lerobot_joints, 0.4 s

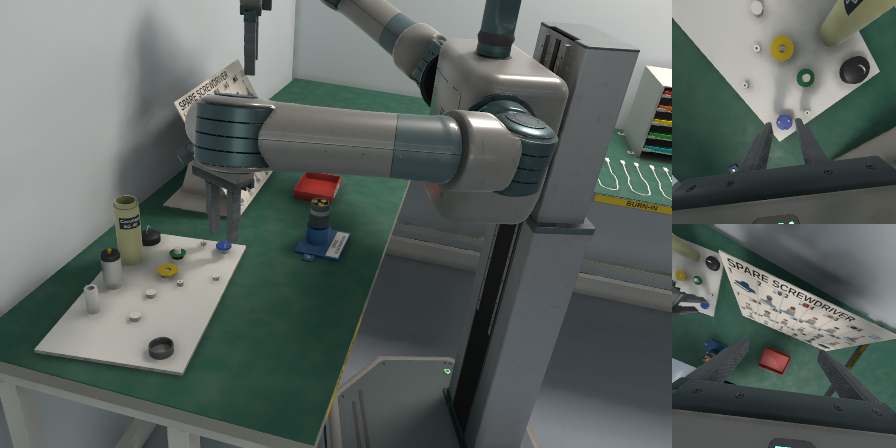R joints 117 60 -90 110 -69 107 -127, 507 -362 326, 0 0 -100, 0 -100 0, 128. L joints 96 13 -106 102 -87 74 -43, 544 -19 57, 0 0 -100, 76 -65 0, 42. Torso joints 612. Camera 440 1066 701, -10 -87 -49, -99 7 8
{"right_j1.pos": 116.7, "right_j2.pos": 60.1, "right_j3.pos": -89.6, "right_j4.pos": 109.6, "right_j5.pos": -69.1, "right_j6.pos": 107.3, "right_j7.pos": -127.2, "right_grip.pos": 100, "left_j1.pos": 96.4, "left_j2.pos": 13.1, "left_j3.pos": -106.0, "left_j4.pos": 101.9, "left_j5.pos": -86.9, "left_j6.pos": 74.2, "left_j7.pos": -43.0, "left_grip.pos": 33, "t1.pos": 612.3}

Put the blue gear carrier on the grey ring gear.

{"right_j1.pos": 116.7, "right_j2.pos": 60.1, "right_j3.pos": -89.6, "right_j4.pos": 109.6, "right_j5.pos": -69.1, "right_j6.pos": 107.3, "right_j7.pos": -127.2, "right_grip.pos": 100, "left_j1.pos": 94.5, "left_j2.pos": 12.7, "left_j3.pos": -107.1, "left_j4.pos": 101.2, "left_j5.pos": -89.0, "left_j6.pos": 73.0, "left_j7.pos": -42.8, "left_grip.pos": 33, "t1.pos": 612.4}
